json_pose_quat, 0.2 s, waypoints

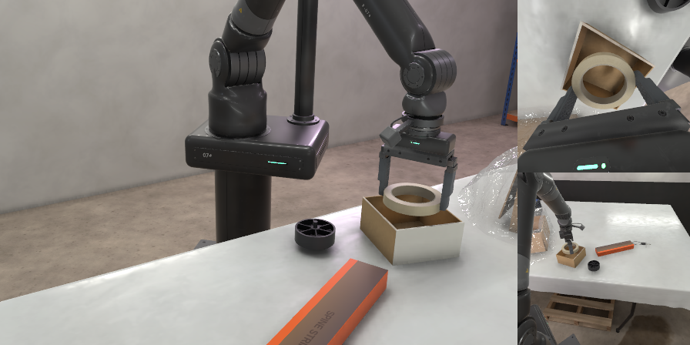R 434 449 97, 0 0 -100, -31 -95 0, 102. Camera 1412 418 523, -89 -24 -38, -26 97 1
{"arm": {"position": [0.434, 0.449, 0.097], "rotation": [0.001, -0.987, 0.159, -0.001], "gripper": 0.102}}

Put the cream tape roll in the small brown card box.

{"arm": {"position": [0.434, 0.449, 0.093], "gripper": 0.096}}
